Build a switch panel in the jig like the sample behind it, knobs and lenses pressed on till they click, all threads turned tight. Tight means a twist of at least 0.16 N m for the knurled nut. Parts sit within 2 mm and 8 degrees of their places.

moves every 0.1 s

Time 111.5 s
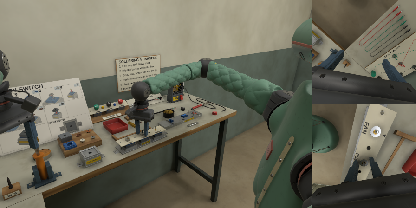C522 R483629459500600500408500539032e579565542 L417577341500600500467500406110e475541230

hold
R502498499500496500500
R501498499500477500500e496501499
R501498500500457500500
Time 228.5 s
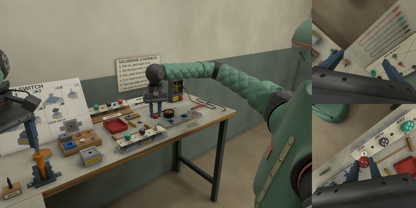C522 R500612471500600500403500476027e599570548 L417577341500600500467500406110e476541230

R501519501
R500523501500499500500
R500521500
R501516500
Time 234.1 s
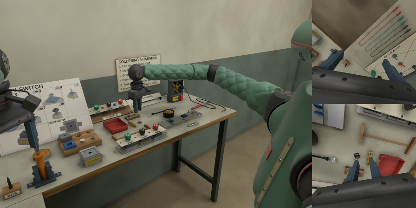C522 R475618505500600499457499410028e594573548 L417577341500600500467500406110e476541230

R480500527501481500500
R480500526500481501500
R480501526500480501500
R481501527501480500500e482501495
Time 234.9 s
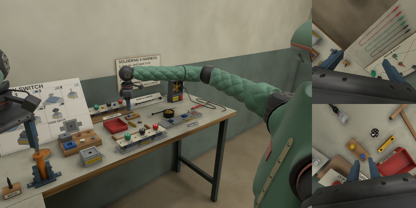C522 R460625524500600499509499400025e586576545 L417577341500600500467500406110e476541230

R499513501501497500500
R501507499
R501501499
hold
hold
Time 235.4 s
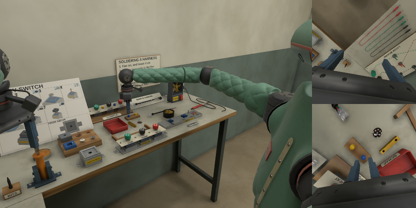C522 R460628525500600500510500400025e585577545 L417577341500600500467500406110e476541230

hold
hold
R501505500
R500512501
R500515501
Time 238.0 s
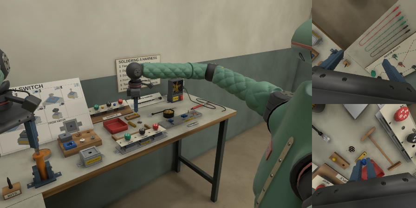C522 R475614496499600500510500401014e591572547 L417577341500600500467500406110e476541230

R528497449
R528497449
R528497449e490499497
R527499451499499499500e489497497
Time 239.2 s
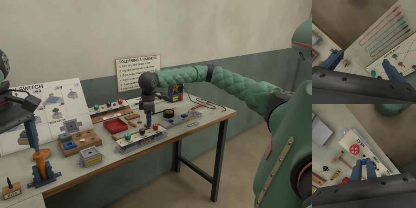C522 R492620465500600500511500401014e588573546 L417577341500600500467500406110e476540230

R500516499
R500518500
R501514500
R501511500
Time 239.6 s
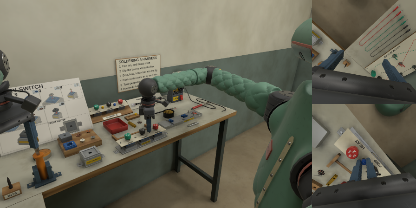C522 R492627465500600500511500401014e588576546 L417577341500600500467500406110e476541230

R501508500
hold
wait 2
R501502499
R501506499
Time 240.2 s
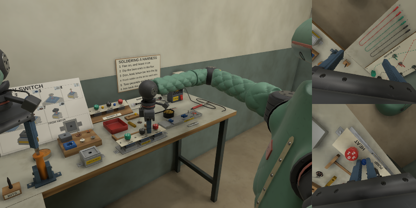C522 R492629465500600500511500401014e588577546 L417577341500600500467500406110e476540230

R501508499
R501510500e495503498
R500511500
R501513500
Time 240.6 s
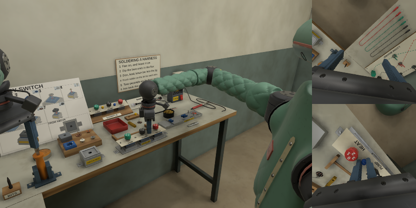C522 R492629465500600500511500401014e588577546 L417577341500600500467500406110e475541231

hold
R501511500
R501506500
R501500500
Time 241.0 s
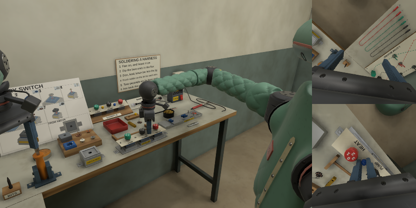C522 R492630465500600500511500401014e588577546 L417578341500600500467500406110e475541231

R501495500
R501491499
R501491499
R501493499
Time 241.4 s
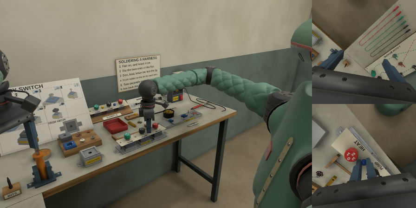C522 R492628465500600500511500401014e588577546 L417577341500600500467500406110e476541230

hold
hold
hold
R501501500
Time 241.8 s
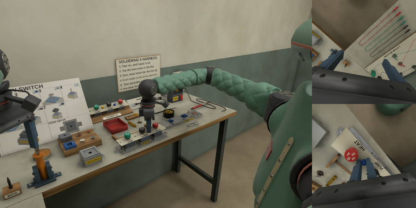C522 R491628465500600500511500401014e588577546 L417577341500600500467500406110e476541230

R501505500500500500511
hold
hold
hold
hold
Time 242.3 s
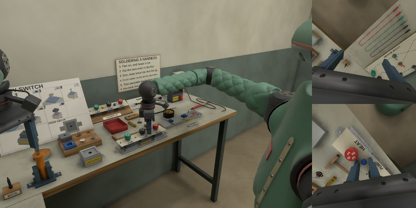C522 R492630465500600500511500401025e588577546 L417577341500600500467500406110e476541230

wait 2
R501492500
R501484500
R501480499
R501480500e495492498
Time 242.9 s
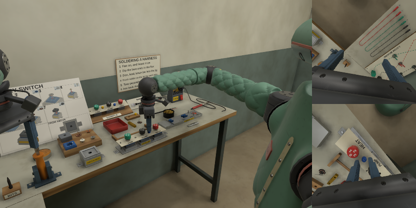C522 R492625465500600500511500401025e588576546 L417577341500600500467500406110e476541230

R499483505
R497487511
R496492515
R495495517
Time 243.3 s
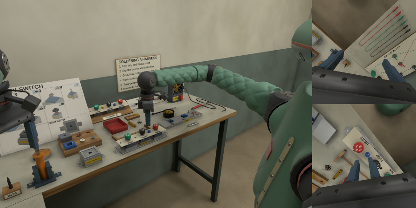C522 R490619469500600500511500401025e590573547 L417577341500600500467500406110e476541230

R495496518
R495497519
R494498521
R493498523
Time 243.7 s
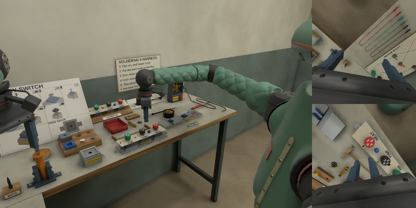C522 R488619477500600500511500401025e592574547 L417577341500600500467500406110e476541230

R492498526
R490498531e503500501
R488499537e503500501
R486498541500501501500e503501501
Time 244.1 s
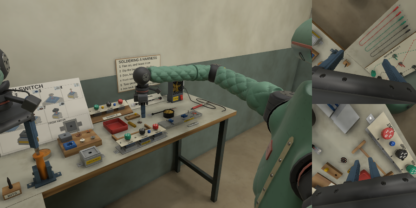C522 R483618491500600500511500401025e596574548 L417577341500600500467500406110e476541230

R485499546e500502500
R484499549
R484499550
R484499549
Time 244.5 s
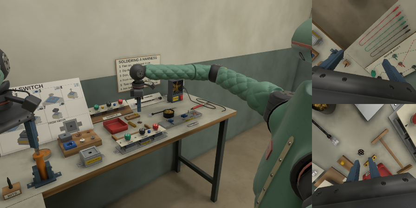C522 R476619512500600499510499401025e597575548 L417577341500600500467500406110e476541230

R484500548
R485503545e487500497
R489511531
R494517518
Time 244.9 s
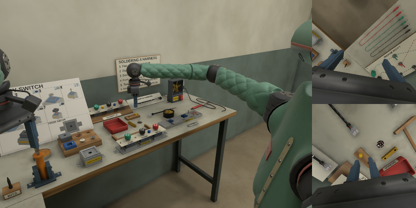C522 R470621530500600499510499401025e596575548 L417577341500600500467500406110e476541230

R498517507
R500512501
R501506499
hold
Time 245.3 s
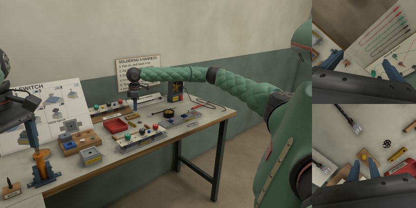C522 R470628532500600499510499401025e596577548 L417577341500600500467500406110e476541230

hold
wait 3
R500498498
hold
R500498498
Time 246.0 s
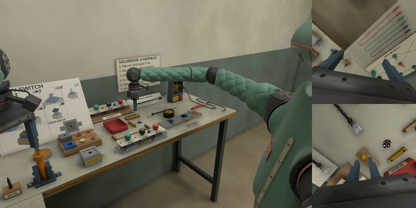C522 R469627532500600500510500401025e596577548 L417577341500600500467500406110e476541230

hold
hold
R501505499500501500500
R501512499
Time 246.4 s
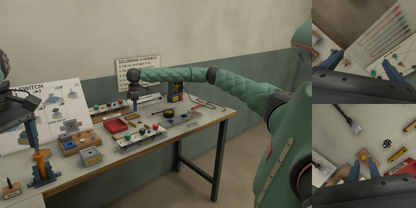C522 R469629532500600499510499400025e596578548 L417577341500600500467500406110e476541230

R501515500
R501513500
R501510499
R501505499
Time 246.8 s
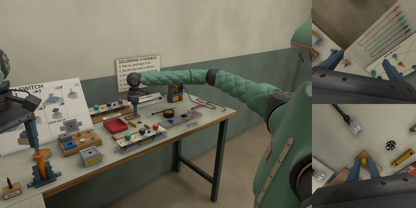C522 R469635532500600499510499400025e596580548 L417577341500600500467500406110e476541230

R501502499
hold
hold
R500498499500500500475
hold
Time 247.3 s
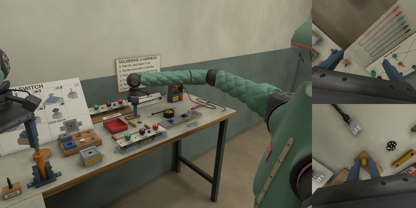C522 R469636532500600499510499400025e596580548 L417577341500600500467500406110e476541230

hold
hold
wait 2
R501487499
R501474498e492491498
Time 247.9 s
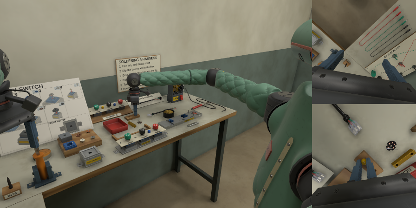C522 R469634532500600499510499400014e596580548 L417577342500600500467500406110e476541230

R501461494
R502454486
R503463470
R504476455e485492496
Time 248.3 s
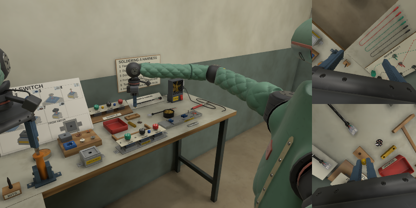C522 R470618526499600499509500400014e595575548 L417577341500600500467500406110e476541230

R505487447500499499500e485494496
R505492443
R506496442
R506496442
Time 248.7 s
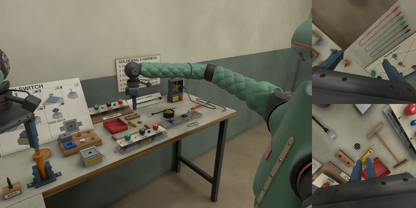C522 R471615503500600500510500401014e590573547 L417577341500600500467500406110e476541230

R506496443e477497493
R505497444
R505496445
R506496443
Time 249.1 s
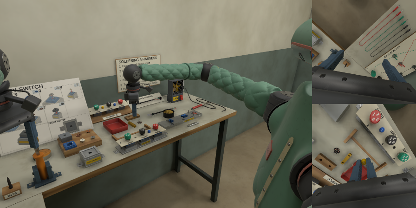C522 R473614479500600500510500401014e581571544 L417577341500600500467500406110e476541230

R506497443e469496488
R505500448500499500500
R504504458
R504510470
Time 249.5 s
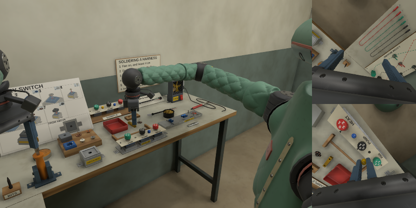C522 R475614457500600500511500401014e570570539 L417577341500600500467500406110e476541230

R503512486
R502511496
R501507500
hold
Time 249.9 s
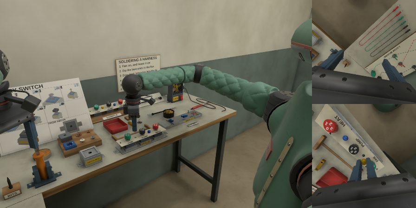C522 R475619453500600500511500401014e568572539 L417577341500600500467500406110e476541230

hold
hold
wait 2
R502499502
hold
